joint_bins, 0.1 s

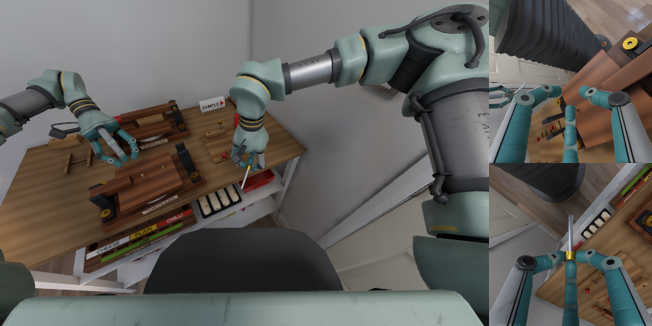R joints 112 16 -108 108 -98 86 -155, 427 -20 158, -1 0 -100, 80 60 -1, 9, tips 0 -18 146, 14 9 146, -2 2 139. L joints 95 55 -100 66 -102 145 65, 433 356 182, -52 -53 -67, -38 84 -37, 32, tips 0 24 146, 21 -12 146, -21 -12 147. Torso joints 381. Base. Camera 103 2 551, 64 -1 -77, -1 -100 0

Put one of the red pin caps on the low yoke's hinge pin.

128 128 128 128 128 128 128 0 128 128 128 128 128 128 127 128 129 128 128 128 128 128 128 128 57 128 128 128 128 128 128 128 128 128 128 135 133 115
